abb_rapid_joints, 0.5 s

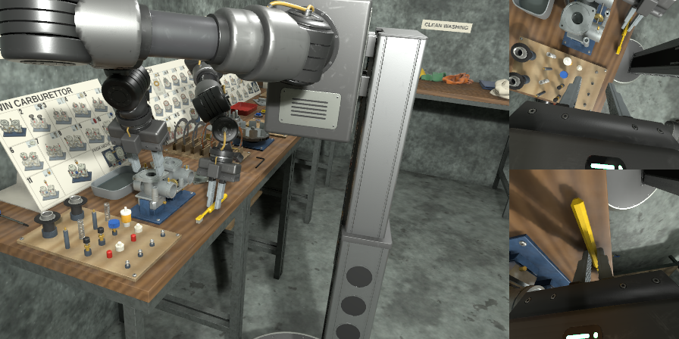R joints 70 8 -115 120 -56 -39 109, 291 -3 869, 4 31 -95, -99 12 0, 13. L joints 100 49 -110 136 -57 -3 84, 380 203 1048, 0 -34 -94, -100 0 0, 46. Torso joints 852. Base. Camera -20 986 1428, 18 -90 -40, -97 -23 6
T_ROB_R: MoveAbsJ [69.8,7.5,-115.3,120.5,-55.9,-38.9,108.7], vmax, fine, tool0;
T_ROB_R: g_MoveTo 13.0;
T_ROB_L: MoveAbsJ [99.8,48.5,-110.0,135.9,-56.6,-2.7,84.3], vmax, fine, tool0;
T_ROB_L: g_MoveTo 45.8;
Set_torso [851.7];
Set_base [0.0,0.0,0.0];

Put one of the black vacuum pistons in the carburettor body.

T_ROB_R: MoveAbsJ [69.3,7.7,-115.5,120.0,-55.5,-39.2,107.7], vmax, fine, tool0;
T_ROB_R: g_MoveTo 27.8;
T_ROB_L: MoveAbsJ [99.3,46.6,-110.0,132.7,-57.2,-1.9,82.8], vmax, fine, tool0;
T_ROB_L: g_MoveTo 31.8;
